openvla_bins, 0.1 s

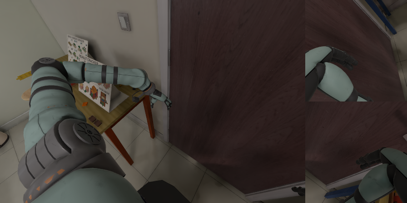R 385 284 318, 4 73 69, 68 -52 51, 81, tips 13 -10 103, 18 89 104, 3 90 105. L 40 29 613, 5 63 77, -99 -7 12, 72, tips 13 3 105, 18 -82 106, 4 -82 106. Base. Head 43 41. Camera 1363, -9 -68 -73

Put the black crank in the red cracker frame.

128 128 128 128 128 128 255 128 128 128 128 128 128 128 128 128 122 122 137 129 117 117 227 128 128 128 128 128 128 128 128 128 128 128 128 128 128
